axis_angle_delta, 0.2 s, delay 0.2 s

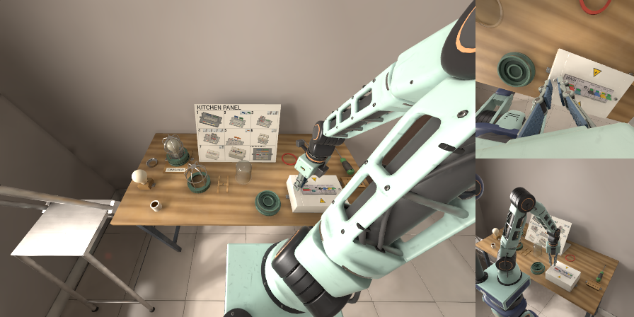R 331 -120 113, 0 -1 -100, 56 -83 1, 15. Base. Head 0 50. Camera -4 135 687, 64 0 -77, 0 -100 0

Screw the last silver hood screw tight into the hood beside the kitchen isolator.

position: 0.0 -0.1 -0.7; rotation: 0.01 0.01 1.00 51.0
base: 0.0 0.0 0.0
